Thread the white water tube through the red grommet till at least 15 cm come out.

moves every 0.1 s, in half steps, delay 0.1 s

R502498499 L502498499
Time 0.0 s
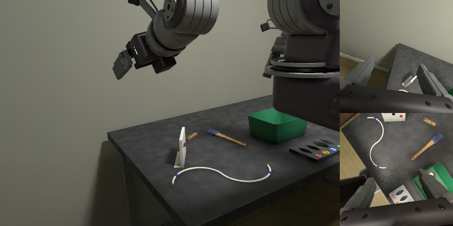C517 R580541453463593497494500600094e621430422 L481516393454540579582485556094e527427348

R511498505500504500500 L504500502502498496500
R522500515500508500500 L506502506507496488500
R530500523500510500500 L509506513512494475500
R533500524500512500500 L513510520517490465496
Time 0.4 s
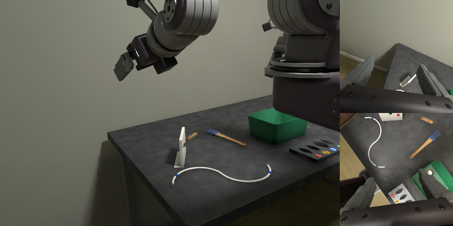C517 R583541456463593499498501600094e623430422 L481517394455541579579478557094e526427349

R534500523500512500500 L519516528522484450500
R534498523500512500500 L525522534526480437497
R533498521500512500500 L528526539530476425500
R532500520502512499500 L532528541530474418497
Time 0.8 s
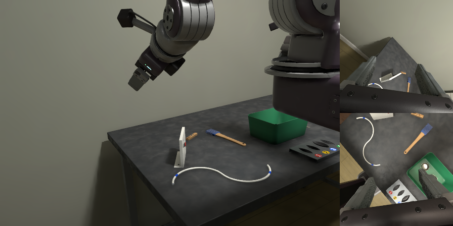C517 R590540461462593502507501600094e626430424 L485521401462543582555439558087e521428352

R523500513502510499500 L536528541528472415500
R512498507 L539530541524472412500
L541530537521470412500
L543532536518468411495
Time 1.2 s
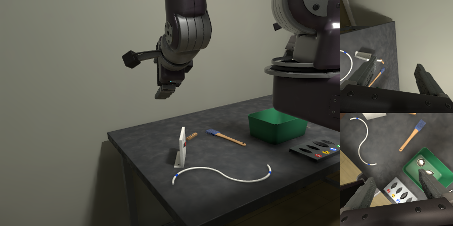C517 R594540464463593504513500599094e629430425 L493528411474547584493412547084e514431359

L546532534514468412500
L548532533511468411497
L551532531506466412500
L552532528503464414497
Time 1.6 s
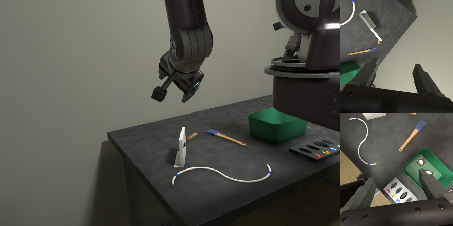C517 R594541464463593505513500599094e629430425 L502535418487552585430435529076e509436368

L554534524500464413500
L555534521497464416500e499526546
L557534517493462416500e506524546
L559532516491460417495e506524549
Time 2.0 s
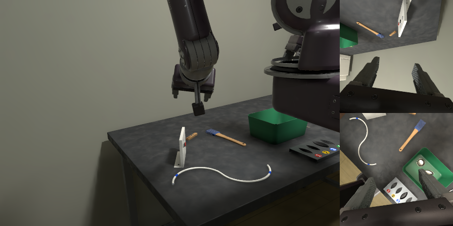C517 R594541464463593504513500599094e629430425 L513543424499557582401491505073e507441379

L561534512486458418500e507528551
L560534511485458419497
L559534506481458421500
L560534504478456423497
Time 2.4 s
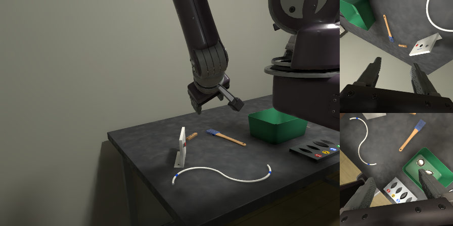C517 R594541464463593505512500599094e629430425 L526551428510562578417548473065e509447390

L561534498475454426500
L562534495471454428497
L560534494471452431500
L560536489468450433500e534530545
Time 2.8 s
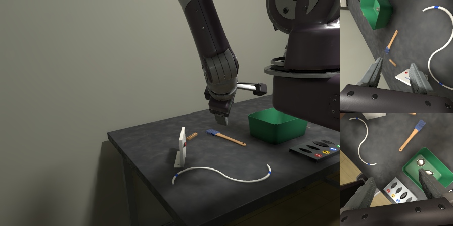C517 R594541464463593505512500599094e629430425 L539559428521567571467573440059e513453401

L559536485464450435500e536528541
L557534481464448438495e538530540
L555534478461448442500e538530540
L556534475460448443500e540532538
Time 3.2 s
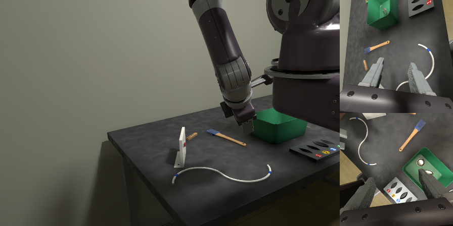C517 R594541464463593504513500599094e629430425 L551567425529573562527556422054e521460410

L550530474460448450500e541530533
L543526474462452458497e539526527
L535522477468462466500
L528518481476470475500
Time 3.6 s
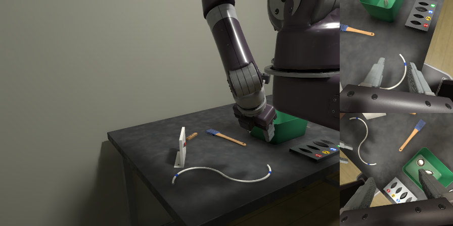C517 R594541464463593504512500599094e629429425 L561574420535577553569517429051e529467418

L519512485483478482500
L511506491489486491500
L506502494495494496500
hold
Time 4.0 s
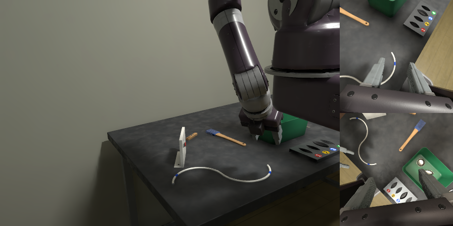C517 R594541464463593504512500599094e629430425 L565576418537579549579500439051e534470420

hold
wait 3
R499498496 L501498497
hold
R501498497
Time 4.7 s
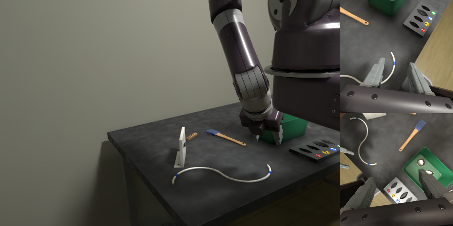C517 R594541463463593504512500599094e629429425 L565576418537579549579500439051e534470421

hold
hold
L505520504500498500492
L509546511500498500480
L513568516500498500500
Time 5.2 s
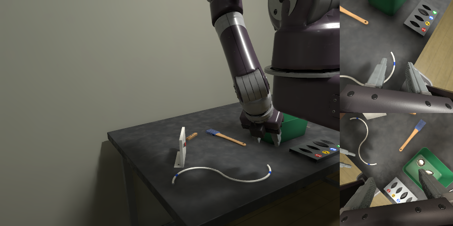C517 R594540463463593504512500599094e629429425 L566580419537579549580500440031e535472421

L515576519500498500493
L514572514500498500500
L511562509
L505548504
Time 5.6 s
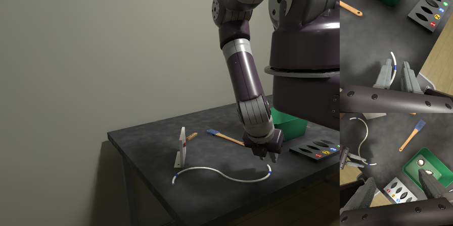C517 R594541464463593504512500599094e629429425 L569595423537579549580500441024e541487425

L501536502
R501498497 L499518498
L501504497
hold
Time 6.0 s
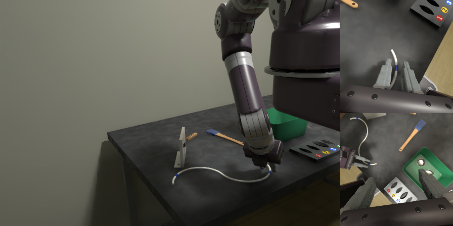C517 R594540463463593504512500599094e629429425 L569602423537579549580500441024e543495425

hold
L499500498
L501504497
L501506497
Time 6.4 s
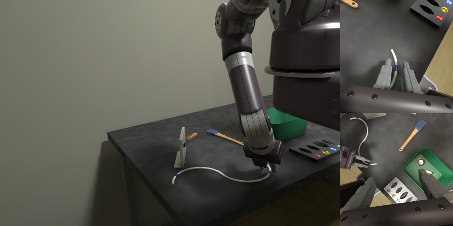C517 R594540463463593504512500599094e629429425 L569602423537579549581500441024e543495425

L501508497
L501508497
L501508497
L501508497
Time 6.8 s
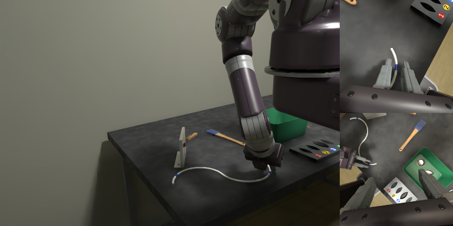C517 R594540463463593504512500599094e629429425 L569604423537579549580500441024e543498425

L499508498
L499508498
L500506500
L501498497
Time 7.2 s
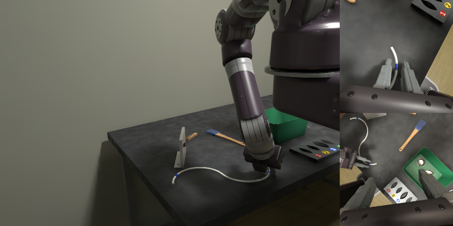C517 R594540463463593504512500599094e629429425 L569606423537579550580500441024e543499425

hold
L500498500
hold
hold
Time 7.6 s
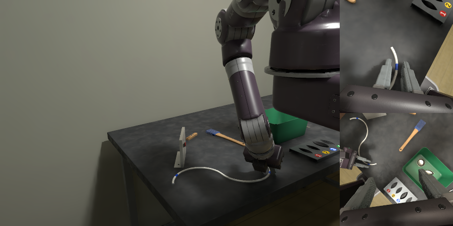C517 R594541464463593504512500599094e629429425 L569605423537579549581500441024e543499425

hold
L502500499500500500476
hold
hold
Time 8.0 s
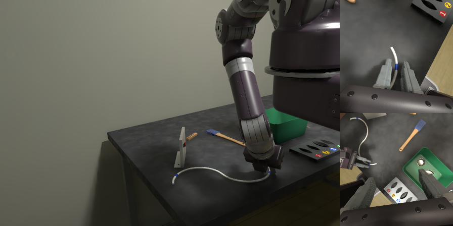C517 R594540463463593504512500599094e629429425 L570606423537579549580500441009e543499425

hold
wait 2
L490484507499490503500
L481468518501480504500
L472464526500472507500
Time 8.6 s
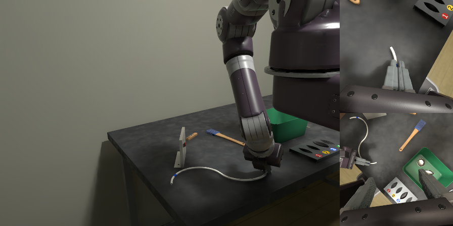C517 R594540463463593504512500599094e629429425 L568603424533579551583500445005e544497425

L466468532499468510500
L464480536501464512500
L463492539501464512500
L462496540501464512500
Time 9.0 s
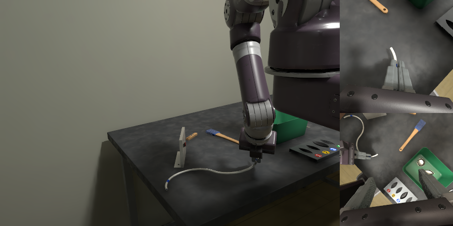C517 R594540463463593504512500599094e629429425 L561598431516581556594506466005e549489426

L460498538501464512500
L460498538501462512500
L460496538501462512500
L462494537501464512500
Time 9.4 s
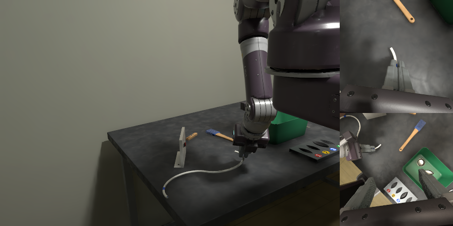C517 R594540463463593504512500599094e629429425 L552598440494581558599513491005e556485427

L461494535501464512500
L461496535499462510500
L461496535499462510500
L463496534501464512500
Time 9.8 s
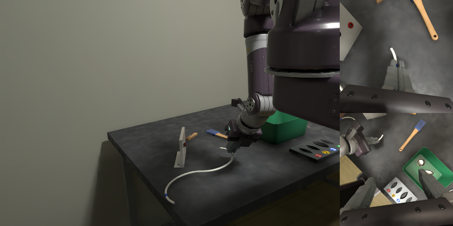C517 R594540463463593504512500599094e629429425 L544597448474580553596520518005e560482427

L464496533501464512500
L463494534499464510500
L463494534499464510500
L459496529499464510500
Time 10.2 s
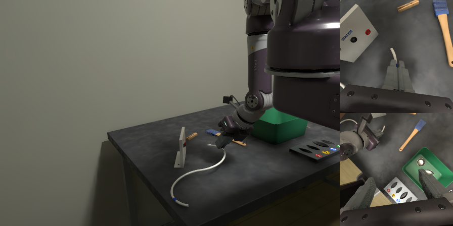C517 R594540463463593504512500599094e629429425 L536596456455578544587527542005e562482428

L459496525499466510500
L458496513500474507500
L460498505500480507500
L476498499501488504500
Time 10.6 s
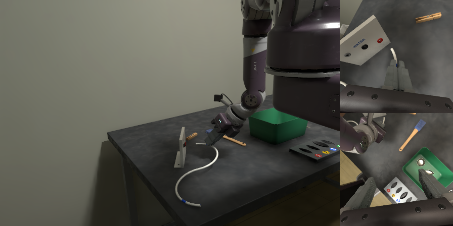C517 R594540464463593504512500599094e629429425 L527596460442575532574532560005e561484429

L492498498
hold
hold
L485498496
L470498491500498500500
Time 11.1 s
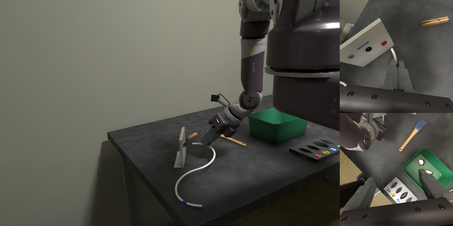C517 R594540463463593504512500599094e629429425 L525596460440574529571533562005e559485430

L471500493500496500500
L481500496
L487498499501496502500
L489496502500494500500
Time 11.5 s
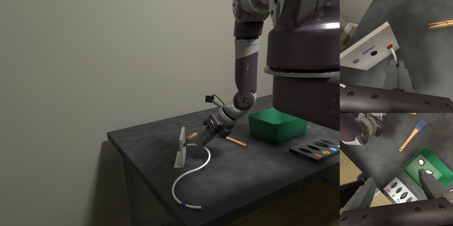C517 R594540463463593504512500599094e629429425 L520596459440574528570533563005e555485430

L489498505500490500500
L491498504500486500500
L494498502
hold
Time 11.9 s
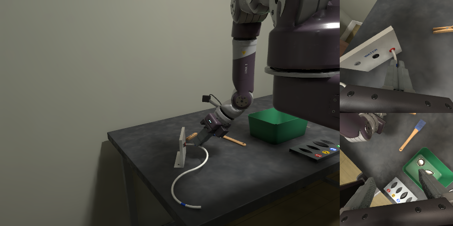C517 R594540463463593504512500599094e629429425 L517596460437574524565533568005e554485430

hold
hold
L494498502500488500500
L487500509502476499500
